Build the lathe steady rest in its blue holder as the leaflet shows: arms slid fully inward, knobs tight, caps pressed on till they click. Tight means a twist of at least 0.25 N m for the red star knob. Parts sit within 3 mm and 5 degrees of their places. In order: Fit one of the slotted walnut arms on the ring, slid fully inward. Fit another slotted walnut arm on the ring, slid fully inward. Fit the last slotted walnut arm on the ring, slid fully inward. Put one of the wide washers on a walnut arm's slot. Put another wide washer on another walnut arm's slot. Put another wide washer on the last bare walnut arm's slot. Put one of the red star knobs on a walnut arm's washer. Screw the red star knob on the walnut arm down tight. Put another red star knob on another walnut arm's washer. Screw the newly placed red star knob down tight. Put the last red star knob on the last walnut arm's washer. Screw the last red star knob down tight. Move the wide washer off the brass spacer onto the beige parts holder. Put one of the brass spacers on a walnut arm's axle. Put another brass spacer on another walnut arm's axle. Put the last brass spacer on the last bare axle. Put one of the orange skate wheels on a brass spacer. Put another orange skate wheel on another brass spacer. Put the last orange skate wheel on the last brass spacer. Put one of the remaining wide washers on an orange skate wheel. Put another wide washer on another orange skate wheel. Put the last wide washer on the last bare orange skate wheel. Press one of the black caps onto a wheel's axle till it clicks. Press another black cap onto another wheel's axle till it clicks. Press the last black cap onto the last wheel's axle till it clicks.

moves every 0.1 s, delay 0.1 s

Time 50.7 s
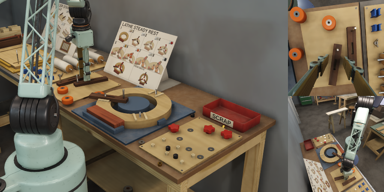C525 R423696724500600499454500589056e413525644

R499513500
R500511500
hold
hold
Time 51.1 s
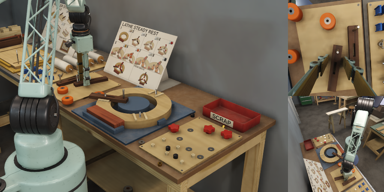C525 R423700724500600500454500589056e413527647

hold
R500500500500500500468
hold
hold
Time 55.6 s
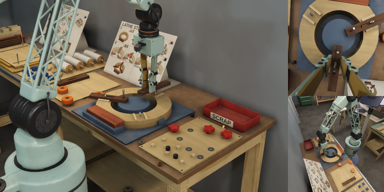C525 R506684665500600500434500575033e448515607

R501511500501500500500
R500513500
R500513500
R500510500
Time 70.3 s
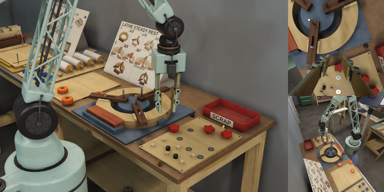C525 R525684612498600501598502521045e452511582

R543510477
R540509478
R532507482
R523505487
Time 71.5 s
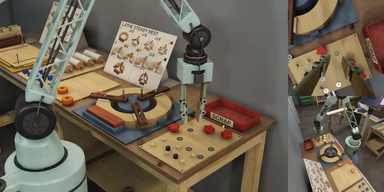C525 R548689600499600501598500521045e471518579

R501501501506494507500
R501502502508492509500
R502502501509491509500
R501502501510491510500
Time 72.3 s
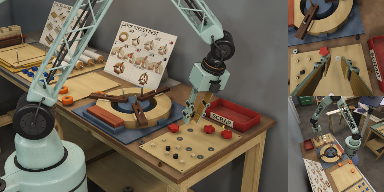C525 R549690601474594521588514545039e487526573

R501502501512492509500
R501502501513492509500
R501503501513492508500
R501503501513492508500
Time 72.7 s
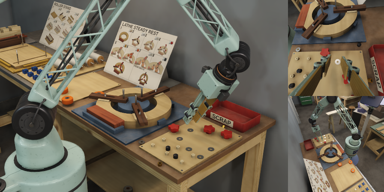C525 R549691601460586532580515558039e499533569

R500502501513493508500
R501502501514493508500
R500502501514494507500
R500503500514494507500
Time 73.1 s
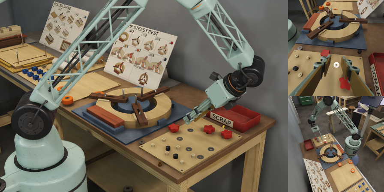C525 R549691602447574542571511570039e511543565

R500503500515494507500
R501503500514495507500
R499506501511496506500
R499510501508497504500
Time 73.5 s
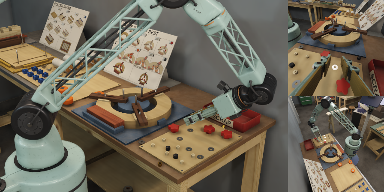C525 R549693602436558551563502578039e524556560

R499514500
R500516499
R500515500
R500513500
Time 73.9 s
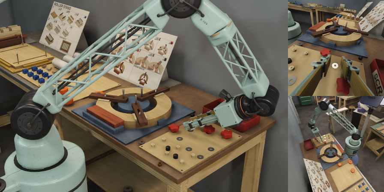C525 R549699602434554552562500578039e529562559

R500506500500500500500
R500502500
hold
R500502500500500499490
R500502500500500499490
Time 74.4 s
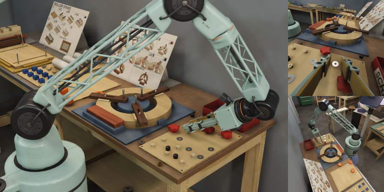C525 R549701602434554552562500578039e530564559

R500502500499500500490
hold
R500502500500500499490
hold
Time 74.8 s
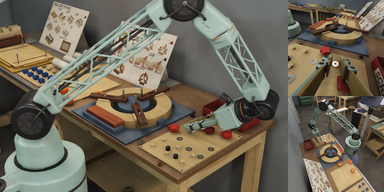C525 R549701602434554552562500578029e530564559

hold
R501501501500501500497
hold
R500495500
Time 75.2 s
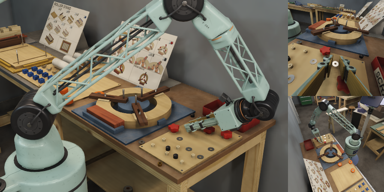C525 R549701602434554553563500578024e530564559

R500488500
R500481500
R500478500
R499481500
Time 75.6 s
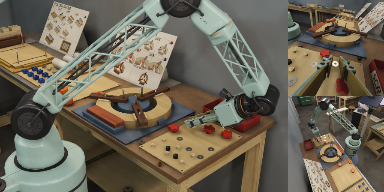C525 R549695602435554553563500578024e528561559

R500487500
hold
R500498500
hold
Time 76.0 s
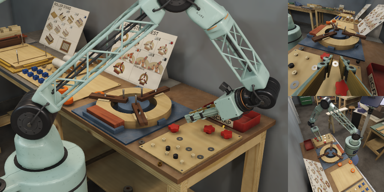C525 R549690602435555553563500578024e525557559

hold
R496498508500498500500
R492496518500497500500
R486493531499496500500
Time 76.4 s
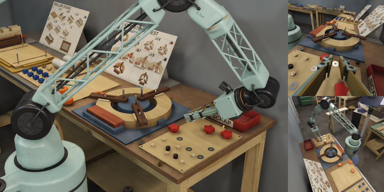C525 R548689604434554552561499579024e525557560

R482491538499495499500
R479490543500495499500
R479489544500495500500
R480489545500494500500
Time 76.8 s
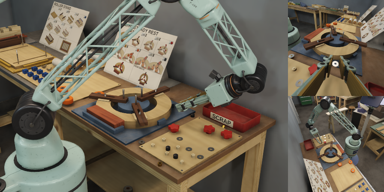C525 R539685623430556545554500584024e519551576

R479489546500494500500
R479489546501495500500
R479489546501495500500
R479489546501495501500
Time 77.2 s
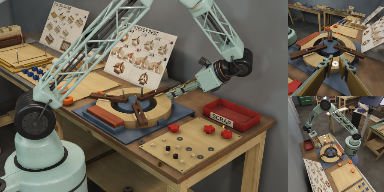C525 R531681641427556538547500588024e514548587

R479489546501495501500
R479490545502495501500
R479493545502495501500
R482505539502495502500
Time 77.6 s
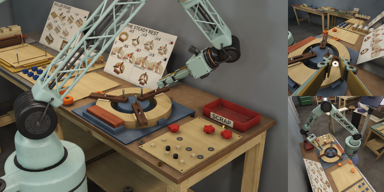C525 R520676663423556530537501593024e507547605

R485517531502495502500
R492521518502497502500
R498518506
R501510499501501500500
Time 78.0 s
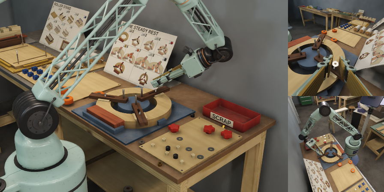C525 R516683672420554525530501595024e508552613

R501504499
hold
hold
R501503500
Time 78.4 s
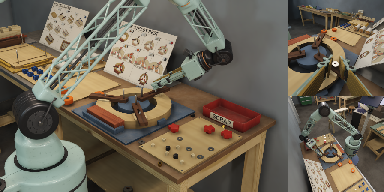C525 R516684672420554526531500595024e510554614

R501505500
R501507500
R501506500
R501504500
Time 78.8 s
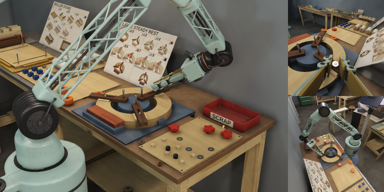C525 R516687672420554527532500595024e511555614

R500501500
hold
hold
R500500500500500499510
hold
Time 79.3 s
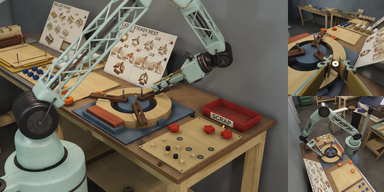C525 R516687672421555527532500595024e511555614

R500500500500500500500
hold
hold
hold
R500495500500500500505
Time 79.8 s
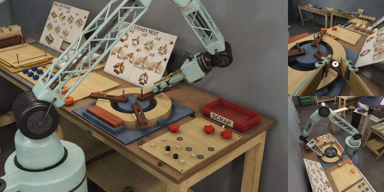C525 R516687672421555527532500595034e511555614

R500485500
R504477493500501500500
R511474480500502500500
R518480467500502500500
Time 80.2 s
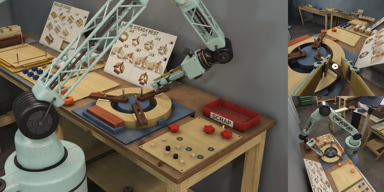C525 R517682671421555527532500595039e508552612

R522491459500502500500
R525502454500502501500
R525506453
R525507452499501501500
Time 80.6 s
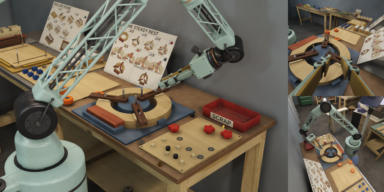C525 R526677654423555531536499593039e511549599

R525507453
R525507452499501500500
R525507454499501500500
R524507452499500500500
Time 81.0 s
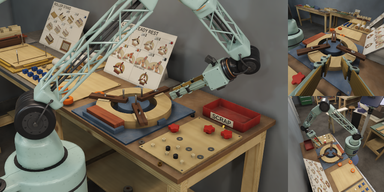C525 R539679631423555534540499592039e519553583

R525508453499500500500
R525507452499501500500
R525507453499501500500
R524507453499501500500
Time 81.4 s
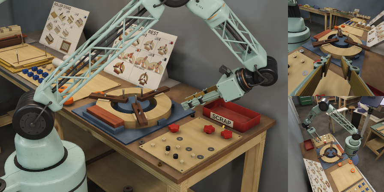C525 R550682610424554536542499591039e526559571

R525508453
R524508453499500500500
R525508454499501500500
R525507453499501500500
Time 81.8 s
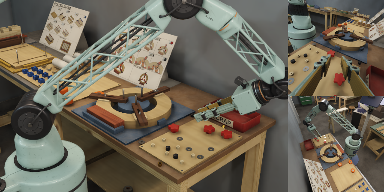C525 R559684593425555537544499590039e531564561

R525508453499501500500
R524507454499501500500
R522507457500501500500
R518506464
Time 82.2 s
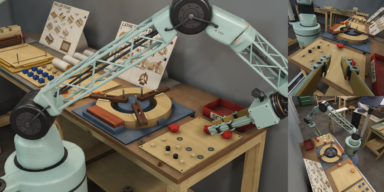C525 R570687572426555539547500588039e536572548

R513505474500500501500
R508503486
R503503495499500500500
R500501500
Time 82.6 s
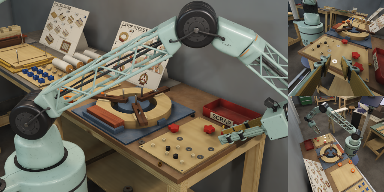C525 R576688560426554541548499588039e540579541

hold
hold
R491504504
R483508509
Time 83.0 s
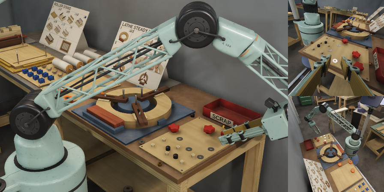C525 R576689560427555540548500588039e539578541

R476512513
R476516513
R483518509
R493518504
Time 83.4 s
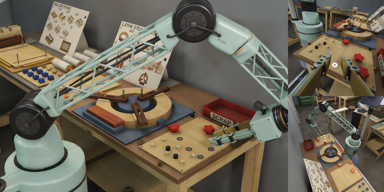C525 R567694565426554540548500588039e537575543

R499516501
R500512500
R500507500
hold
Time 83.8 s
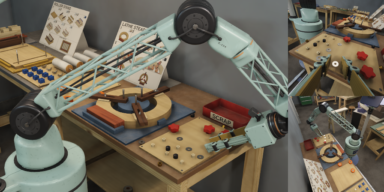C525 R565701566426554540548500588039e539578543

R500502500500500499490
R500502500500500499490
R500502500500500500490
hold
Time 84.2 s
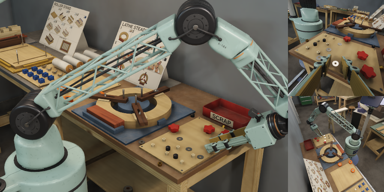C525 R565701566426554540548500588037e539578543

R500502501500500500491
hold
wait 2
R499498500
R500492500
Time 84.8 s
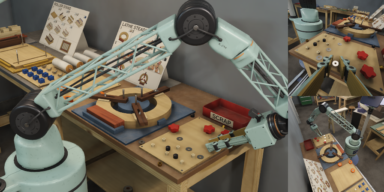C525 R565701566426554540548500588024e539578544

R500484500
R500479500
R500480500
R500484500
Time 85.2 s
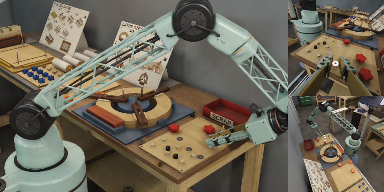C525 R565695566426554540548500588024e537574544

R500490500
hold
hold
hold
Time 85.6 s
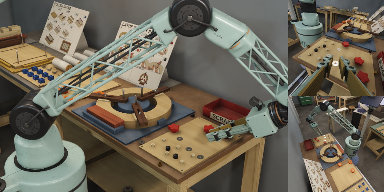C525 R565690566426555540548500588024e535571544

R492498506500501500500
R482496513500503499500
R470492521499506499500
R463490525499508498500
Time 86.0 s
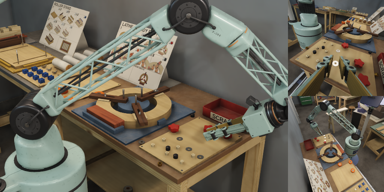C525 R561689569427554542550500587024e533568545

R458488529499508498500
R457488530499509499500
R457488530499509499500
R456487529499509499500
